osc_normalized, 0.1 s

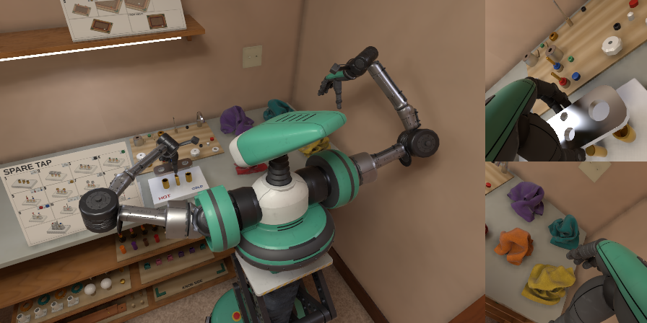R 331 -372 388, 0 0 -100, 100 0 0, 96, tips 15 -12 123, 21 106 124, 4 106 125, -13 107 122, -28 104 102. L 496 249 121, 1 2 -100, -100 -1 -1, 54, tips 15 -12 124, 24 -81 125, 6 -81 125, -10 -42 56, -22 -42 51. Base. Camera -439 333 920, 69 -30 -66, -40 -92 0

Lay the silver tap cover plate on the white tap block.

[0.000, 0.000, 0.000, 0.000, 0.000, 0.000, -1.00, 0.000, 0.000, 0.000, 0.000, 0.000, 0.000, 0.000, 0.000, 0.000, 0.000, 0.000, 0.000, 0.000, 0.000, 0.000, -0.034, -0.005, -0.039, 0.004, -0.002, 0.003, 0.18, 0.000, 0.000, 0.000, 0.000, 0.000, 0.000, 0.000, 0.000, 0.000, 0.000, 0.000, 0.000, 0.000, 0.000, 0.000, 0.000, 0.000, 0.000]
